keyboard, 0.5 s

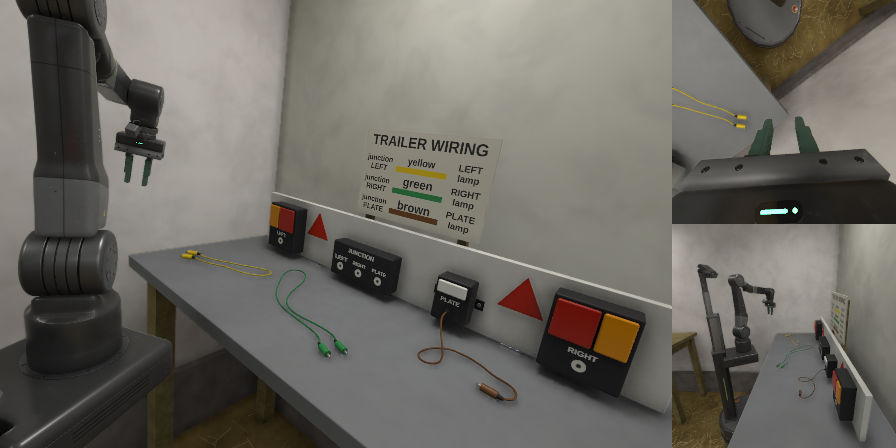R -540 164 952, -16 99 4, -94 -14 -30, 31. Base. Camera 436, 3 23 97, 99 -12 0

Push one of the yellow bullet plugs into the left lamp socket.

> d44 f49 w55 i4 q19 j5
